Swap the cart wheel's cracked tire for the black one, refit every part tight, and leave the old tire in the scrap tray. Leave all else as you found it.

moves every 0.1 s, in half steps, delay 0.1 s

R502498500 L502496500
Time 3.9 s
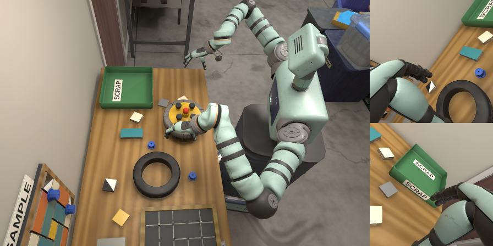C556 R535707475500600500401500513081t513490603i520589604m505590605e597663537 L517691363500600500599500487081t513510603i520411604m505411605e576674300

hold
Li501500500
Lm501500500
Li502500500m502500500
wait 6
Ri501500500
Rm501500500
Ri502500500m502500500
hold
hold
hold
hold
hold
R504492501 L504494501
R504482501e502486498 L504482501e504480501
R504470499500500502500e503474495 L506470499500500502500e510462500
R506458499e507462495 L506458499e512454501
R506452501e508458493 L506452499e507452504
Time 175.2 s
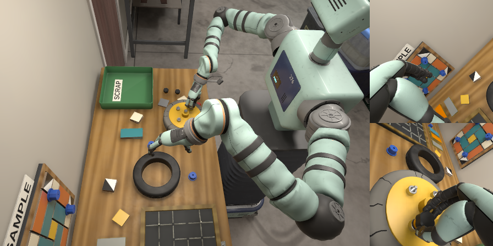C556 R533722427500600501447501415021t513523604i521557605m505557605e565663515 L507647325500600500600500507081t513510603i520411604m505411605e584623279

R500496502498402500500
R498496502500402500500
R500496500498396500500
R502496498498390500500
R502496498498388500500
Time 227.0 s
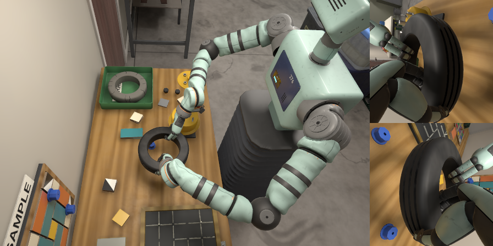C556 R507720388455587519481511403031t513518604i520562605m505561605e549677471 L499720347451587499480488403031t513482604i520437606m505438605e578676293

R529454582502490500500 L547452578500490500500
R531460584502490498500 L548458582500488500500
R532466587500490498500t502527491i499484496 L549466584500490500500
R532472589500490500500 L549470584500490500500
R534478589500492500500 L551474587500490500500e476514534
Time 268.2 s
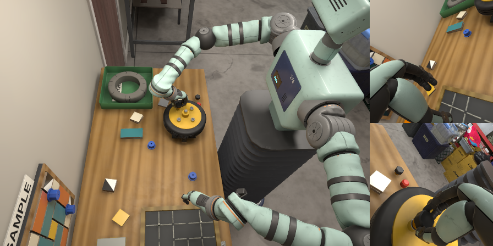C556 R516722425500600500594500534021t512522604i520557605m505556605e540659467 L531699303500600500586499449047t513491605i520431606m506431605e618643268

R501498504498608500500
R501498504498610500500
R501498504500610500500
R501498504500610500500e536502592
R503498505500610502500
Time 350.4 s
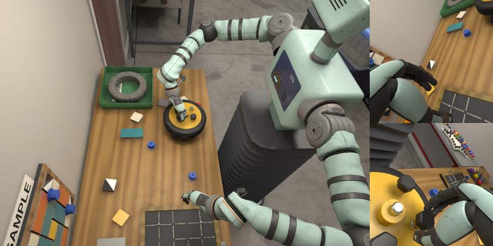C556 R517722409500600500557500418033t512517604i520561606m505562606e545663485 L531698304501600500586499449047t513491605i520431606m506431605e618643268

R504496499500390500500
R502496500502390500500
R503496503502390502500t500502500i500497499m500497499
R503498503502392502500t500505500i500494499m500494499
R503498503503394503500i500495500
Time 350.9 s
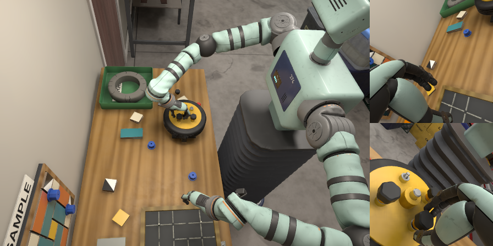C556 R517722409501600498600499509030t512518604i520560605m505561605e541661458 L531699303501600500586499449047t513491605i520431606m506431605e618643268

R502496502503428503500t500504500i500501500m500495500
Rt500504500m500496500
Rt501500500i500498500m500501500
Rt500505499i499495500m500498499
R501498504t501509498i499493499m500496498
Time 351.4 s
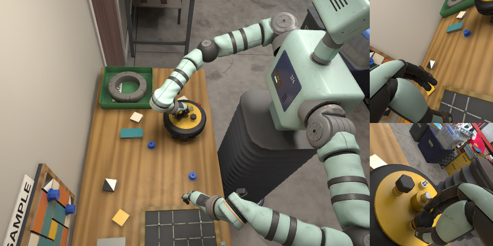C556 R517722409500600500588500548024t513521605i520559605m505557605e542660449 L531698304500600500586499449047t513491605i520431606m506431605e618643268

Rm500495498
R502498502500502500500t501510497i499494498m500494498
R501498504500538500500t502512497i499493498m500494498
R501498504500582502500
R501498504500604502500e492502566
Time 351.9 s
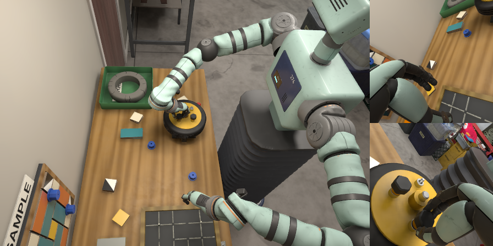C556 R517722409500600501596500529021t512523604i520558605m505556605e542660450 L531699303500600500586499449047t513491605i520431606m506431605e618643268

R501498504498610500500
R501498504498610500500
R501498504498610500500
R501498504498610500500
R503498505498610500500
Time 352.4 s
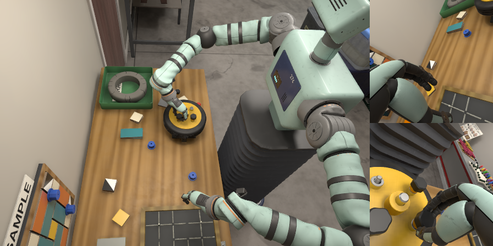C556 R517722409500600501574501432021t512523604i520558605m506556605e543663474 L531698304500600500586499449047t513491605i520431606m506431605e618643268

R503498505500610500500e526492587
R501498504500610500500
R503498505498606502500
R505498503498598502500
R508500502498596500500e522530521
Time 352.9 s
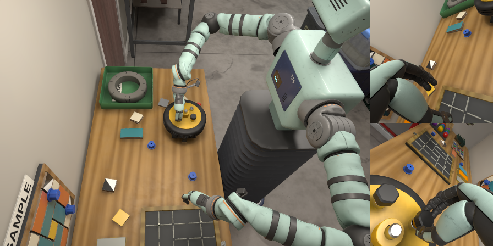C556 R517722410500600502481502402021t513523604i520558605m506556605e548659495 L531698304500600500586499449047t513491605i520431606m506431605e618643268

R506500501498604500500e527566506
R504498501498610502500
R504498501499610504500
R504498501499612504500
R502498498500612502500
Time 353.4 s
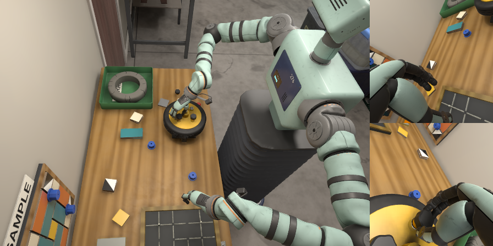C556 R518722410501600500407501463021t512523604i520558605m506556605e553672494 L531698304500600500586499449047t513491605i520431606m506431605e618643268

R502498498502610502500
R502496500502608502500e516562397
R502496500502580502500t501506498i500497499m500498499
R502498498502536502500t500501500i500501500m500501500
Rt501500500m500501500
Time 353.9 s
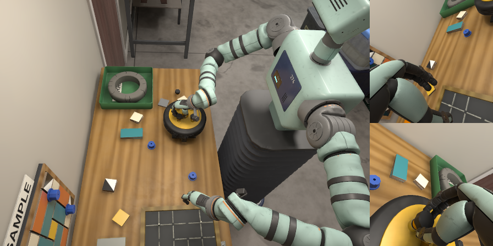C556 R518722409500600500413500548022t511522604i520557605m506556605e556688471 L531699303501600500586499449047t513491605i520431606m506431605e618643268

R502496502500502500500t502499500i500502500m500501500
R502496502500478500500t501498500i500503500m500502500
R502498502500432500500t501498500i500503500m500503500
R502498502500400500500t501498500
R501496504498390500500t501497500m500502500e486434595
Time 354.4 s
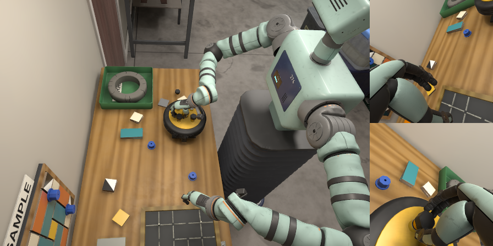C556 R518722409500600501402500519028t512519604i520561605m506559605e555685476 L531699303501600500586499449047t513491605i520431606m506431605e618643268

R501496504498390500500
R502496502498390500500t500499500
R502496500498390498500m500501500
R502496500498392498500
R500496502498396498500
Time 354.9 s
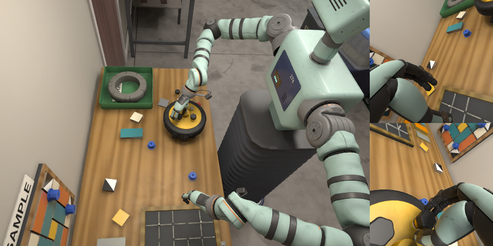C556 R518723410500600502435502424032t512517604i520561605m506561605e552668497 L531698304500600500586499449047t513491605i520431606m506431605e618643268

R498494502498400500500
R498494502496402499500
R500494500497396497500
R502494498498392498500
R502496498498390500500
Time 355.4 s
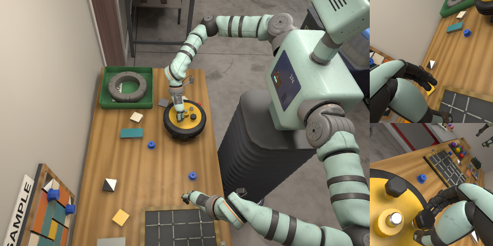C556 R517722410500600501527501404032t512517604i520561605m506562605e547661492 L531698304500600500586499449047t513491605i520431606m506431605e618643268

R502496498498390500500
R504496499500390500500
R504496501502390500500
R504496501502390500500
R504496501502390502500t500504500i500497500m500497500
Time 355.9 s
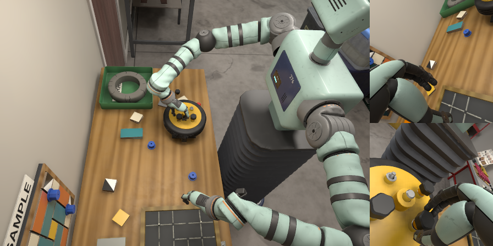C556 R517722409501600499597499475032t512517604i520561605m506562605e541662467 L531699304501600500586499449047t513491605i520431606m506431605e618643268

R502498502502390502500t500505500i500496500m500496500
R502498502503406503500t500505500i500496500m500496500
R503496503503448503500t500504500i500498500m500496500
Rt500499500i500501500m500496500
Rm500498500
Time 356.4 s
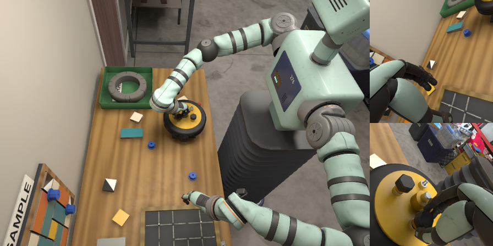C556 R518722409501600500588500548024t513521605i520559605m506557605e542660449 L531699303500600500586499449047t513491605i520431606m506431605e618643268

R501498504500512500500t500505499i500497500
R501498504500554500500t501510498i499495499m500497499e496496518
R499498504500592502500t501510498i499495499
R499498504500606500500m500496498
R501498504500610500500t502509498i499495499m499495498
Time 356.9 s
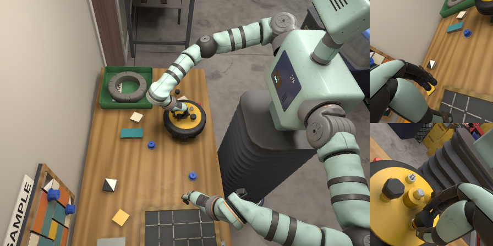C556 R517722409500600500600500503022t512523604i520558605m506557605e541660455 L531699303500600500586499449047t513491605i520431606m506431605e618643268

R503498505500612500500t503511498i499494499m499494498
R503498505498612500500t503512497e516508608
R501498504498610500500
R503498505500610500500
R503498505500610502500i499493498
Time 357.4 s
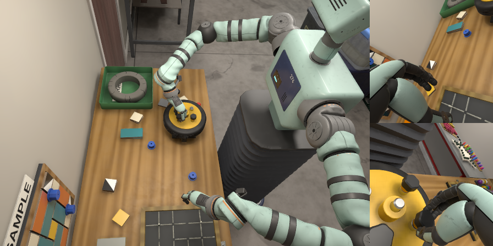C556 R517722409500600501552501415021t512523604i520558605m505556605e544662481 L531698304501600500586499449047t513491605i520431606m506431605e618643268

R503498505500608502500
R503498503498600502500
R505498503496594499500e513496527
R508500502498596500500e522540519
R506498501500604502500e523564499
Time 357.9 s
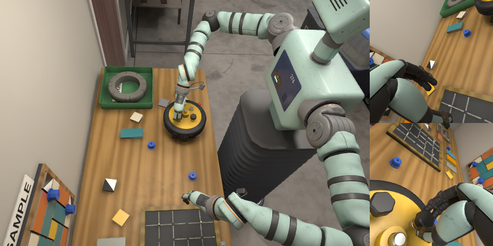C556 R517722410501600501459502409021t512523604i520558605m505556605e549658497 L531699304501600500586499449047t513491605i520431606m506431605e618643268

R504498501498610502500
R504498501497612503500
R502498500499612504500
R502498498502610502500
R502496498502610500500e502556404
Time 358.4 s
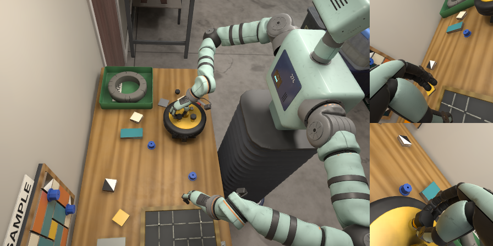C556 R518722410501600499401501489021t512523604i520558605m505555605e552675489 L531698304500600500586499449047t513491605i520431606m506431605e618643268

R502498498502608502500t502511497i499495499m501496499
R500496498502570502500t501505499i500498499m500498499
R500496500502524502500t501500500i500501500m500501500
Rt502499500i500502500
Rt502499500i500502500m500501500
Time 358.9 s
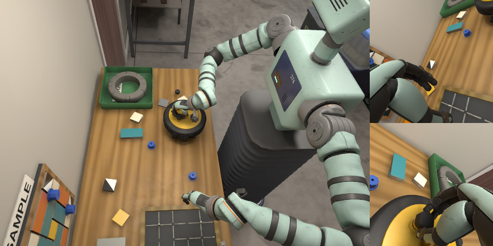C556 R518722409500600500413500550024t511521604i520558605m505557605e555686471 L531698304500600500586499449047t513491605i520431606m506431605e618643268

Rt501498500i500503500m500502500
Rt501498500i500503500m500503500
R502498502500498500500t500498500i500501500
R503498503500464500500
R503498503498420500500t500498500m500502500
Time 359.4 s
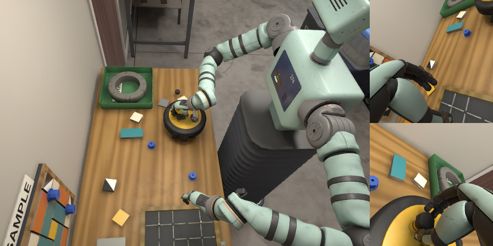C556 R517723409500600500411500546029t512518604i520561605m505560605e554686471 L531699303501600500586499449047t513491605i520431606m506431605e618643268

R503496505498396500500
R501496506500390500500t501499500e491436590
R501496504498388500500i500501500m501501500
R502496500498388498500
R502496500498390498500
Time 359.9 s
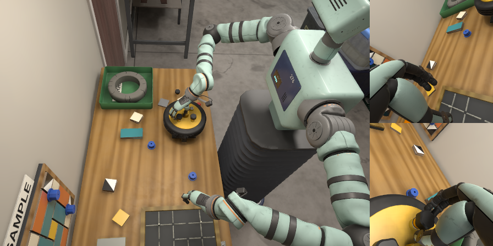C556 R518723410500600501413500451032t513517604i520561605m505562605e552672493 L531698304500600500586499449047t513491605i520431606m506431605e618643268

R502496500498394498500
R500496502498400500500
R495494503498404500500
R496494501498402498500
R500494498497396497500
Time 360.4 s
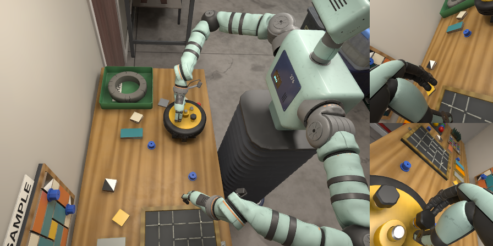C556 R517723410499600502492502400032t513517604i520562605m506562605e548657496 L531698304500600500586499449047t513491605i520431606m506431605e618643268

R504496499497392497500
R504496499498390500500
R502496498500390500500
R502496498500392500500
R504496501500390500500
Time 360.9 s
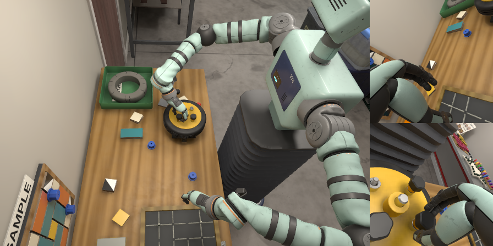C556 R517722409501600499582499442032t513517604i520562605m506562605e543662476 L531698304501600500586499449047t513491605i520431606m506431605e618643268

R503498503502390502500
R503498503503392503500t500505500i500496500m500495500
R503496503503392503500
R502496502502414502500t500505500i500496500m500495500
R502498502502458502500t500504500i500496500m500495500
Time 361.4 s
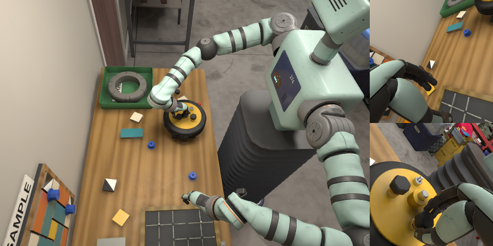C556 R517722409501600499592500539025t513521604i520559605m506558605e541660452 L531699303501600500586499449047t513491605i520431606m506431605e618643268

Rt499500500i500501500m500499500
R501498506502498500500t500505499i500498500m500498499
R501498504502520500500t501510497i499496499m500496498
R502498502502564500500e497494524
R501498504500598500500
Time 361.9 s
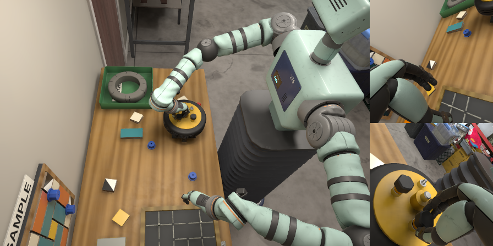C556 R517722409500600501593499537022t512522604i520558605m506556605e542660449 L531699304501600500586499449047t513491605i520431606m506431605e618643268

R501496504500608502500t502510497i499495499m499495498
R503496505500610502500t502511497m499494498
R503496505498612500500
R501496504498610500500t502513497i500494499m500494498e517506604
R501498504500610500500
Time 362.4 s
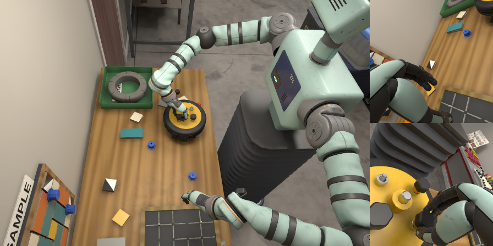C556 R517723409500600501580500440021t512523604i520558605m505556605e542662471 L531698304501600500586499449047t513491605i520431606m506431605e618643268

R503498503500610500500
R503498505498610502500
R503498505498608502500
R503498503498600502500
R508498502498592500500e515506526
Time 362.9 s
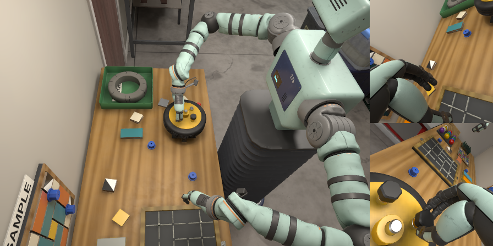C556 R517723410500600502489502401021t512524604i521558605m505556605e547658494 L531698304500600500586499449047t513491605i520431606m506431605e618643268

R508500500498596500500e530566515
R504498501498606502500e529582498
R504496501499612504500
R504498501500612502500
R502498498500610502500
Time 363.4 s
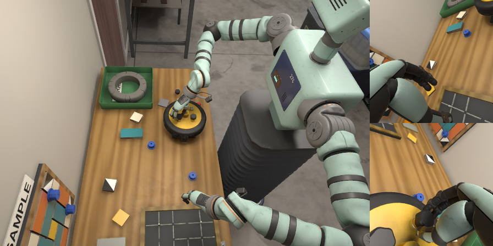C556 R518723410501600500412501453021t512523604i521558605m505556605e553670495 L531698304500600500586499449047t513491605i520431606m506431605e618643268

R502498498502610502500
R502496500502610502500t504512496i498494498
R502496500502602502500t503509498i499495499m500496499
R502496498502560502500t501504500i500499500m500499500e516534436
R502496500502520502500t499500500i501501500m500501500
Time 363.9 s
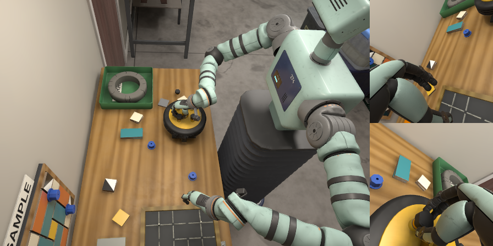C556 R518723409501600500412501547022t512522604i520557605m505556605e556687473 L531699303501600500586499449047t513491605i520431606m506431605e618643268

Rt500499500i500502500m500502500
R502498502500494500500t501499500i500502500m500502500
R502498502500454500500t501498500i500503500m500503500
R502498502500412500500t501497500i500503500
R502496502500394500500
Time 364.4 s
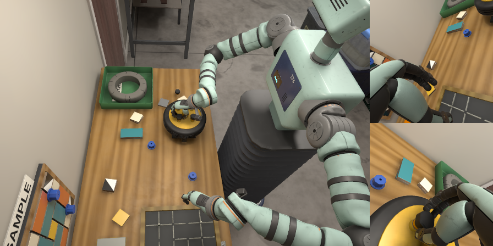C556 R518723409500600500404500528027t512520605i521560605m505559605e555686474 L531699303501600500586499449047t513491605i520431606m506431605e618643268

R501496504498390500500m500501500
R502496502498388498500m500501500
R502496500498388498500m500501500e493432560
R502496502498392500500i499500500m500501500
R502496502498394500500
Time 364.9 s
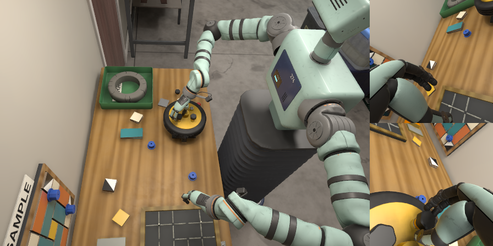C556 R518723410500600501427501431031t512518605i521562605m505561605e552669495 L531698304500600500586499449047t513491605i520431606m506431605e618643268

R500496502498396498500
R496494501498400498500
R496494499496398499500
R502494500496394499500
R504494499498390500500
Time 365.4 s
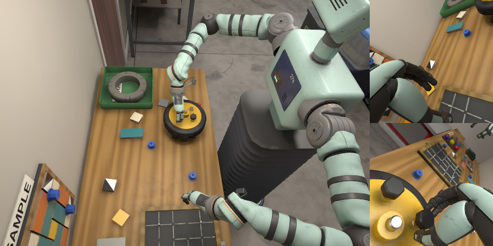C556 R517723410500600501517501401031t512518605i520562605m505561605e547659493 L531699304501600500586499449047t513491605i520431606m506431605e618643268

R502496498498390500500
R502496498500390498500
R504496499502390500500
R504496501502392500500
R503496503502392500500t501502500i500499500m500499500
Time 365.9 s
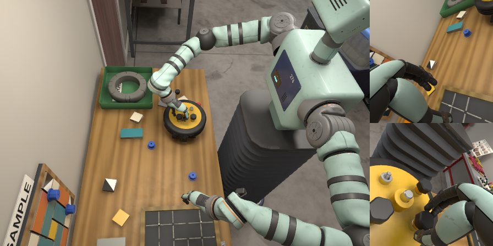C556 R517723409501600499594499466031t512518605i520562605m505561605e542662469 L531699304501600500586499449047t513491605i520431606m506431605e618643268

R503496503502402502500t501505500i500495500m500495500
R503498503502418502500t500505500
R501498504502450502500t500505500i500495500m500495500
Rt500499500i500499500m500495500
Rt500502500i500498500m500499500
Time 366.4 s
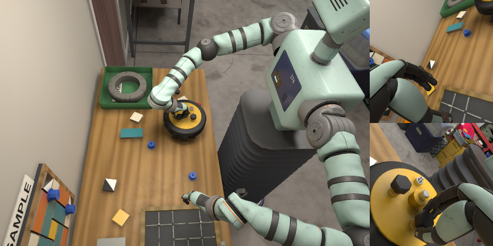C556 R517723409501600499594500535024t513521605i520558606m505557605e542660451 L531698303500600500586499449047t513491605i520431606m506431605e618643268

R501498504502500500500t501507498i500496499m500498499
Rt501513496i499493498m500496497
Rt501515496i499493498m500494497
R502496502i499493498
R503496503500532502500t502519494i499489497m500490497
